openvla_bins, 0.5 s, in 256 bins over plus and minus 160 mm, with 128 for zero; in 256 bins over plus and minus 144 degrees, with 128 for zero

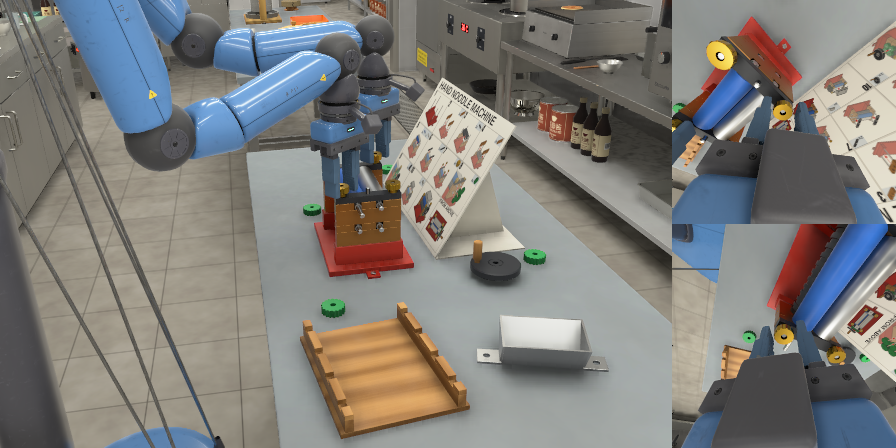R 10 -65 1176, 3 90 42, 69 -33 64, 35. L 76 -139 1325, 3 91 42, 70 -32 64, 35. Base. Camera 600, -4 -91 -42

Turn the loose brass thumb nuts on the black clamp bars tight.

128 128 128 127 108 119 0 128 128 128 127 108 119 1 128 128 128
